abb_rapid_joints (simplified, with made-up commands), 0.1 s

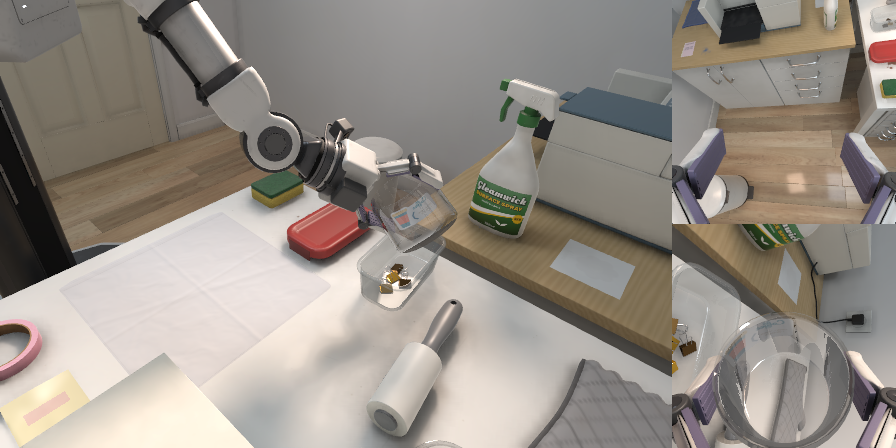R joints 108 27 71 133 -30 -57, 794 -469 159, 89 5 -46, 46 -18 87, 92. L joints 168 13 111 45 -23 85, 599 227 487, 65 -39 -65, -68 -69 -25, 96. Torso joints 657. Camera 642 -957 483, 7 81 -59, 100 -6 5
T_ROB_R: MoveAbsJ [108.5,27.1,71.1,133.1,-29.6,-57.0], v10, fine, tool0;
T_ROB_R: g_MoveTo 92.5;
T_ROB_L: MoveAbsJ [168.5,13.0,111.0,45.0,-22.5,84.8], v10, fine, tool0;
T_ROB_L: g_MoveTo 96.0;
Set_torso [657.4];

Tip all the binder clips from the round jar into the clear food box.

T_ROB_R: MoveAbsJ [110.8,27.5,72.9,135.2,-25.4,-38.8], v100, fine, tool0;
T_ROB_R: g_MoveTo 86.9;
T_ROB_L: MoveAbsJ [168.5,13.0,111.0,44.9,-22.5,84.9], v10, fine, tool0;
